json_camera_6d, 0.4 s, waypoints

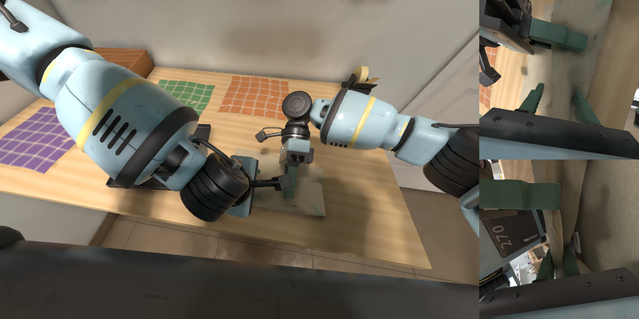R 117 80 411, -15 99 -8, 8 9 99, 17. L 35 63 428, 33 13 94, -15 99 -8, 58. Base. Head 5 55. Camera 429, 0 -57 -82
{"right": {"position": [0.117, 0.080, 0.411], "rotation": [-0.986, -0.139, 0.096, 0.084, 0.092, 0.992], "gripper": 0.017}, "left": {"position": [0.035, 0.063, 0.428], "rotation": [0.932, 0.115, -0.343, -0.151, 0.985, -0.081], "gripper": 0.058}, "base": [0.000, 0.000, 0.000], "head": [0.087, 0.961]}

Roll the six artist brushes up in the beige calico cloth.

{"right": {"position": [0.117, 0.080, 0.411], "rotation": [-0.985, -0.140, 0.096, 0.084, 0.092, 0.992], "gripper": 0.013}, "left": {"position": [0.036, 0.062, 0.429], "rotation": [0.923, 0.176, -0.343, -0.126, 0.979, 0.161], "gripper": 0.058}, "base": [0.000, 0.000, 0.000], "head": [0.087, 0.960]}
